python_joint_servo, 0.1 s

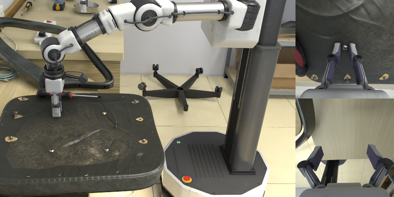R joints 127 0 67 0 -60 0, 679 -248 239, 0 0 -100, 0 -100 0, 96. L joints 99 17 33 -2 -65 165, 719 440 90, 0 -1 -100, -2 100 -1, 19. Torso joints 599. Camera 516 1561 767, -8 -87 -49, -100 6 5
right.servo_j([2.213, 0.000, 1.167, -0.002, -1.043, 0.002])
right.gripper.move(0.096)
left.servo_j([1.723, 0.300, 0.576, -0.040, -1.135, 2.880])
left.gripper.move(0.019)
torso.move(0.599)

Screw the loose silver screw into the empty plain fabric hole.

right.servo_j([2.212, 0.000, 1.165, -0.002, -1.044, 0.002])
left.servo_j([1.727, 0.300, 0.591, -0.044, -1.120, 2.874])
left.gripper.move(0.009)
